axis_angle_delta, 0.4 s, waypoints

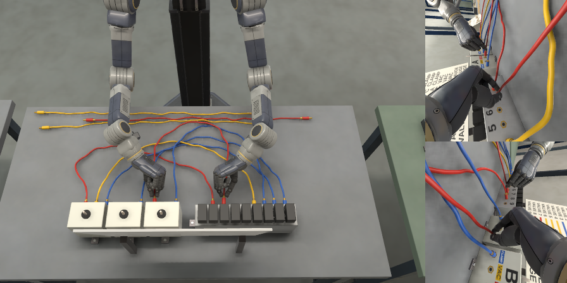R 653 -107 53, 71 -4 -70, 10 99 5, 0, tips 14 39 125, 16 55 127, 7 45 64, -10 42 57, -22 41 52. L 657 126 55, 74 -5 -67, 3 100 -4, 0, tips 15 -38 123, 17 -57 125, 7 -44 68, -10 -41 60, -21 -41 54. Base. Camera 1076 81 1202, -47 1 -88, 1 100 0

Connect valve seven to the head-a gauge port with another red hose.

right position: 0.5 0.6 0.3; rotation: -0.03 0.35 -0.94 6.2; thumb: 0.2 1.0 -0.3; index: 0.2 -1.3 -0.4; middle: 0.0 0.0 0.0; ring: 0.0 0.0 0.1; little: 0.0 0.1 0.0
left position: 0.5 -0.3 0.2; rotation: -0.10 0.31 0.95 3.2; thumb: 0.0 -0.4 -0.1; index: 0.1 0.6 -0.2; middle: 0.0 0.0 0.0; ring: 0.0 0.0 0.0; little: 0.0 0.0 0.0
